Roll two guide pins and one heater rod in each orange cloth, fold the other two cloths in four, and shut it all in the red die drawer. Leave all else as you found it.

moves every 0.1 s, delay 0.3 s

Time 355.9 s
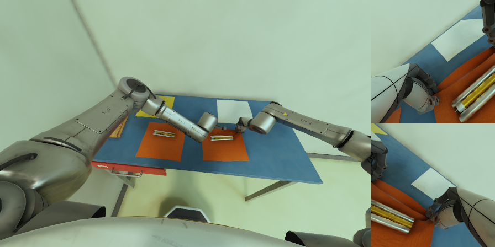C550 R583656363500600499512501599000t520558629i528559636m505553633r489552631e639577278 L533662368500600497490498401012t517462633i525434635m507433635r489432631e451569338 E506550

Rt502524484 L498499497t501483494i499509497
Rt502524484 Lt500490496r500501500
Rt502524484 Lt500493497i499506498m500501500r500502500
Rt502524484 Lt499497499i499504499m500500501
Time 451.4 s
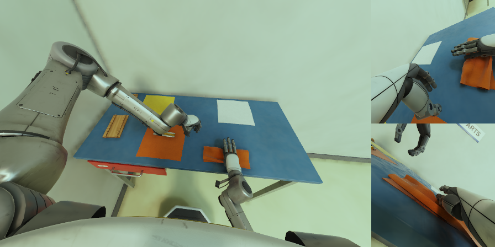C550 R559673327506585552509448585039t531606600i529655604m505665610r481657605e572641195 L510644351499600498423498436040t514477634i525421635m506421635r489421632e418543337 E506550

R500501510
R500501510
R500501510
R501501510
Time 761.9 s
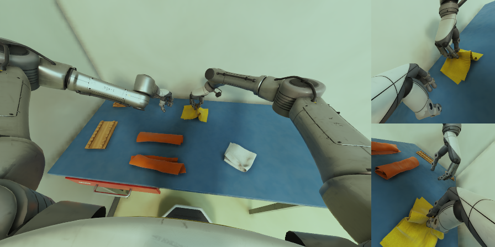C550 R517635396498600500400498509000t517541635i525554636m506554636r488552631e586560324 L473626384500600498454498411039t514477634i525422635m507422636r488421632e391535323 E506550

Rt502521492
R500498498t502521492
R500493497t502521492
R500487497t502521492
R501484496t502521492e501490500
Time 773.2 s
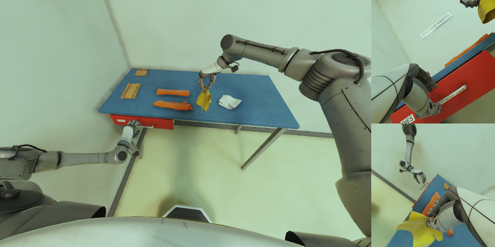C550 R528603397498600500400498509000t517541635i525554636m506554636r488552631e596542322 L421665375509563577494578437035t514475634i525423635m507424636r488423632e367592283 E506550

Rt502521492
Rt502521492 L501501503i500501500
Rt502521492 L502506508i500500501m500501500r500501500
Rt502521492 L502509512t500498500i500501500
Rt502521492 L502509512t501492499i500504499m500503499r500502500
Rt502521492 L502507510t500499500i500503500m500501500
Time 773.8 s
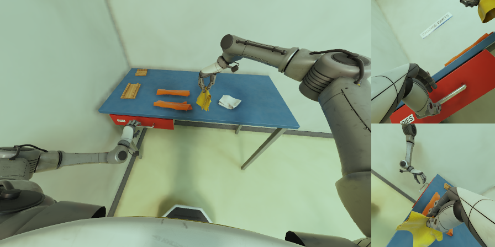C550 R528603397498600500400498509000t517541635i525554636m506554636r488552631e596542322 L421666376509563577494578437035t514475634i525424635m507424636r488423632e368593284 E506550

Rt502521492 L502506508i500500501
Rt502521492 L502505507t500502500i500499500
Rt502521492 L502505507m500501500
Rt502521492 L501504506i500501499
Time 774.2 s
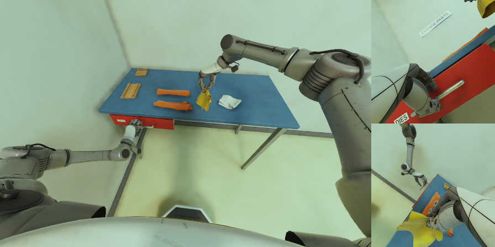C550 R528603397498600500400498509000t517541635i525554636m506554636r488552631e596542322 L421670381509563577494578437029t515471634i525427635m506426635r488425632e371596286 E506550

Rt502521492 L502503504
Rt502521492 L501501502
Rt502521492
Rt502521492
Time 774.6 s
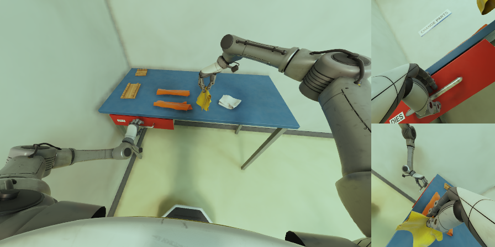C550 R528603397498600500400498509000t517541635i525554636m506554636r488552631e596542322 L422673385509563577494578437030t515472634i525426635m506426635r488425632e374599288 E506550

Rt502521492 Lm500502500r500503500
Rt502521492 L501499499t500497501i500504501m500505500r500506500
Rt502521492 Lm500505500
Rt502521492 Lt501496500i500504500m500505500r500506500
Rt502521492 Lt501495500i500506500m500505500r500506500
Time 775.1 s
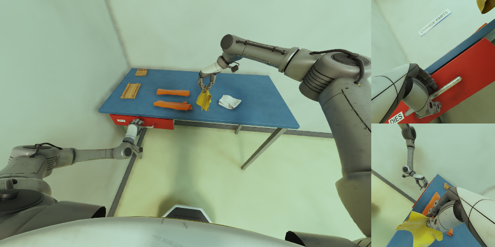C550 R528603397498600500400498509000t517541635i525554636m506554636r488552631e596542322 L422673385509563577494578437029t515472634i525426635m506427635r488427632e375599289 E506550

Rt502521492 Lt501495500i500507500m500505500r500506500
Rt502521492 Lt501496500m500505500r500506500
Rt502521492 Lt501495500i500507500m500505500r500506500
Rt502521492 Lt501495500i500507500m500505500r500502499
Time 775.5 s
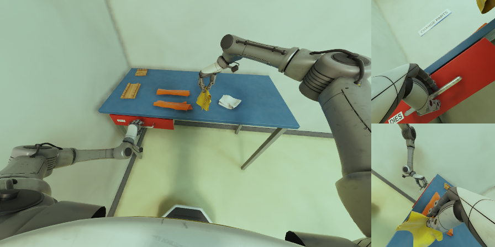C550 R528603397498600500400498509000t517541635i525554636m506554636r488552631e596542322 L422673385509563577494578437018t516467634i525432636m506434636r488434632e375599289 E506550

Rt502521492 Li500507500m500506500
Rt502521492 Lt500499500i500503499m500501500r500503499
Rt502521492 Lt502481493i497512495m500505497r500504499
Rt502521492 Lt504465483i495521489m499510494r500506498
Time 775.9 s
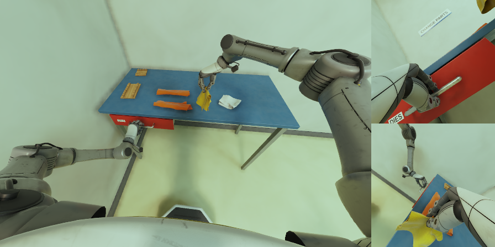C550 R528603397498600500400498509000t517541635i525554636m506554636r488552631e596542322 L422673385509563577494578437007t516462635i525440637m506439636r488438632e375599289 E506550

Rt502521492 Lt506456474i494527485m499514492r501508497
Rt502521492 Lt506458475r501509496
Rt502521492 Lt505459476
Rt502521492 L501493496t505462478i493524487m500508496
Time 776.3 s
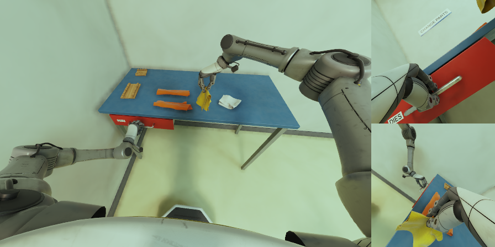C551 R528603397498600500400498509000t517541635i525554636m506554636r488552631e596542321 L422674385509563577494577437000t517459633i527443635m506442635r488439632e375599288 E506550

Rt502521492 Lt504463478i494524487m500507497
Rt502521492 Lt504463478
Rt502521492 Lt504463477
Rt502521492 Lt504462478
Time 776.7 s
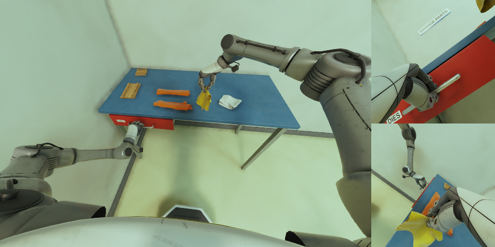C551 R528603396498600500400498509000t517541635i525554636m506554636r488552631e597542320 L422675385509564577494577437000t518455632i525445634m506446633r489442630e375600288 E506550

Rt502521492 Lt504463478m499506496
Rt502521492 L500492493t504463478
Rt502521492 L500492490t504463478
Rt502521492 L500492488t505462477m499508495r500504498
Rt502521492 L500492487t505462477
Rt502521492 L500493488t505462476
Rt502521492 L500492489t505462476
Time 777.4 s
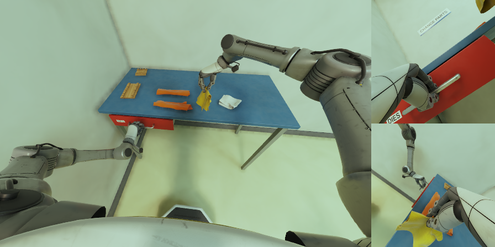C551 R528603396498600500400498509000t517541635i525554636m506554636r488552631e597542320 L422675384509564577494577437000t518455632i525444634m506447633r489442630e375599287 E506550

Rt502521492 L500492490t505462477m500507496
Rt502521492 L500492491t505462477
Rt502521492 L500492490t505462477
Rt502521492 L500492490t505462477
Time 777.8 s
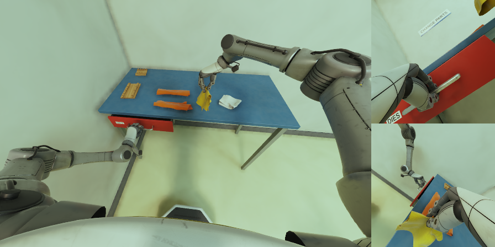C551 R528603397498600500400498509000t517541635i525554636m506554636r488552631e597542321 L422675380509564577494577437000t518455632i525445634m505447633r489443630e374599286 E506550

Rt502521492 L500492490t505462477e497496500
Rt502521492 L500492490t505462477
Rt502521492 L500492490t505462476
Rt502521492 L500492490t505462476m500506496
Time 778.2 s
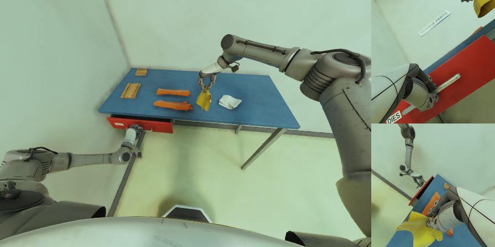C551 R528603397498600500400498509000t517541635i525554636m506554636r488552631e597542321 L422675377509564577494577437000t518455632i525445634m506447633r489443630e372599284 E506550

Rt502521492 L500492493t505462476
Rt502521492 Lt505462476
Rt502521492 Lt505462476
Rt502521492 Lt505462477
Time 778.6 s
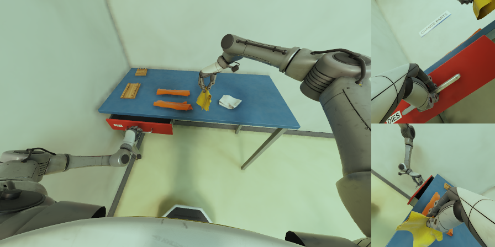C551 R528603397498600500400498509000t517541635i525554636m506554636r488552631e597542321 L421675374509564577494577437000t518455632i525445634m506447633r489443630e371598283 E506550

Rt502521492 Lt505462477
Rt502521492 Lt505462477
Rt502521492 L501492497t505462477
Rt502521492 L500494493t505462477
Rt502521492 L500495487t505462477
Rt502521492 L499496482t505462477
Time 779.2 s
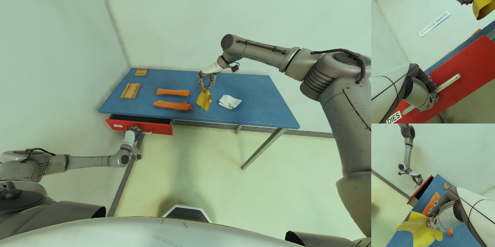C551 R528603397498600500400498509000t517541635i525554636m506554636r488552631e597542321 L421675374509563577494577437000t518455632i525445634m506447632r489443630e371598283 E506550

Rt502521492 L499497480t505461476i494525487m500507496
Rt502521492 L499497480t505462477
Rt502521492 L499497479t504463477
Rt502521492 L499497478t504462477i493527486
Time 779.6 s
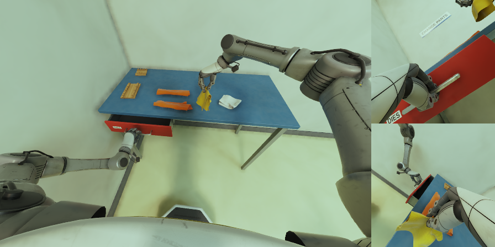C551 R528603397498600500400498509000t517541635i525554636m506554636r488552631e596542321 L420675369509563577494577437000t518453632i525445634m506447632r489443630e369598280 E506550

Rt502521492 L499496477t504463477e495497494
Rt502521492 L499497477t504462477i493527485m499507497
Rt502521492 L499497476t504462477i493528485
Rt502521492 L498497476t504462477
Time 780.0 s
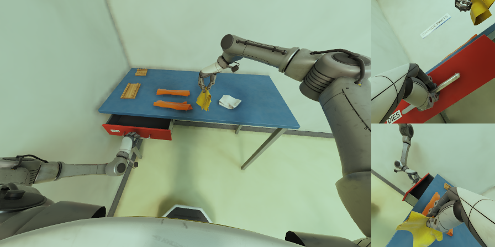C551 R528603397498600500400498509000t517541635i525554636m506554636r488552631e596542321 L420675362509563577494577437000t518453632i525444635m507447632r489443630e368598277 E506550

Rt502521492 L498497475t504462477m500507496
Rt502521492 L498497474t504462477i493529484
Rt502521492 L498497474t504462477
Rt502521492 L498497473t504461477m498509495
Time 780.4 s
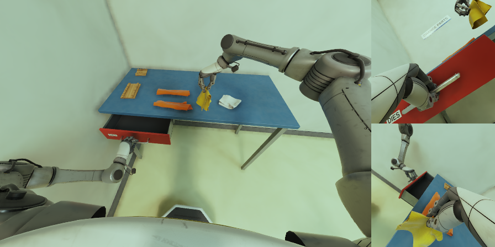C550 R528603397498600500400498509000t517541635i525554636m506554636r488552631e596542321 L419675353509563577494577437000t518453632i525444635m506448633r489443630e365597273 E506550

Rt502521492 L498497472t505461477e496498492
Rt502521492 L498497471t505461477
Rt502521492 L498497471t505461476
Rt502521492 L498497470t504461476
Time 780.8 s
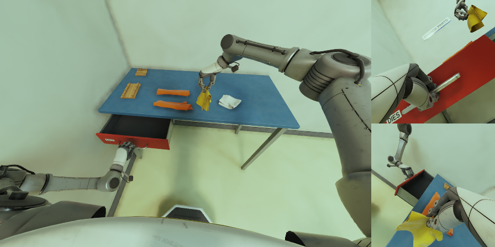C550 R528603397498600500400498509000t517541635i525554636m506554636r488552631e596542321 L418675343509563577494577437000t518453632i525444635m506448633r489443630e363596269 E506550

Rt502521492 L498497469t504461476
Rt502521492 L498497476t504461476i493529484
Rt502521492 Lt504461476
Rt502521492 Lt504461476m501507496
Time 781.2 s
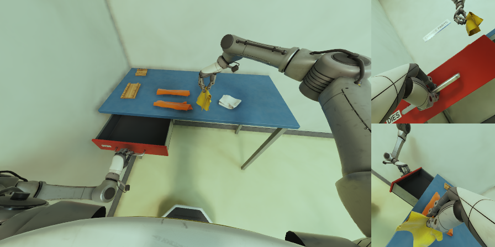C550 R528603397498600500400498509000t517541635i525554636m506554636r488552631e596542322 L417675332509563577494577437000t518453632i525444635m504449633r489443630e361595264 E506550

Rt502521492 Lt504461476r500502499
Rt502521492 Lt504461476
Rt502521492 L501497498t504461475m500506496
Rt502521492 Lt504461475i493529483
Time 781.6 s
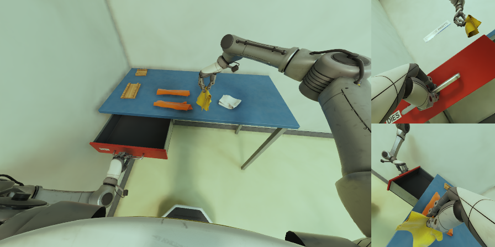C550 R528603397498600500400498509000t517541635i525554636m506554636r488552631e596542322 L416675328509563577494578437000t518453632i525445635m505450632r489444630e360595262 E506550

Rt502521492 Lt504461475
Rt502521492 Lt504461475r500502500
Rt502521492 Lt504461476
Rt502521492 Lt504461476
Rt502521492 L501497497t504461476r500503499
Rt502521492 L500497493t504461476
Rt502521492 L500497489t503461475i493529483
Rt502521492 L499497485t503461476
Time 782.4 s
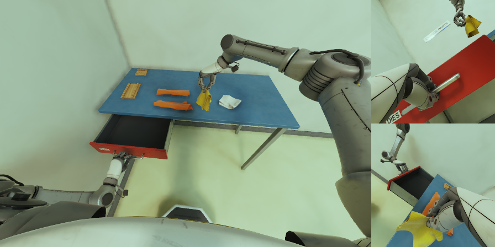C550 R528603397498600500400498509000t517541635i525554636m506554636r488552631e596542322 L416675328509563577494578437000t518454632i525445635m505450632r489444630e360595261 E506550

Rt502521492 L499498485t503461476i493530483
Rt502521492 L499498485t503461476
Rt502521492 L500498486t503461476
Rt502521492 L500498490t503461476
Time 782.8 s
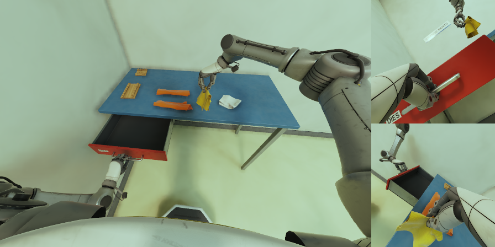C550 R528603397498600500400498509000t517541635i525554636m506554636r488552631e596542322 L416675324509563577494578437000t518453632i525445635m505450632r489444630e360595259 E506550

Rt502521492 Lt503461476m501506497
Rt502521492 Lt503461476i493531482
Rt502521492 Lt503461476
Rt502521492 Lt504461476i493530483m499507495
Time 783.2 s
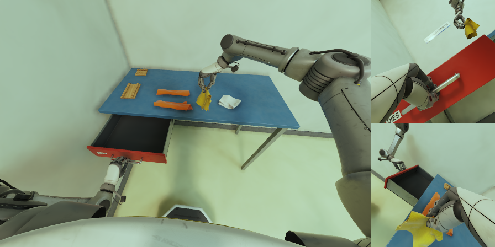C550 R528603397498600500400498509000t517541635i525554636m506554636r488552631e596542322 L416675322509563577494578437000t518453632i525445635m505450632r489444630e359595258 E506550

Rt502521492 Lt504461476
Rt502521492 L500498493t503461476i493530482e500499502
Rt502521492 L500498489t503461476m502506496
Rt502521492 L499498486t503461476i492531482r500502500
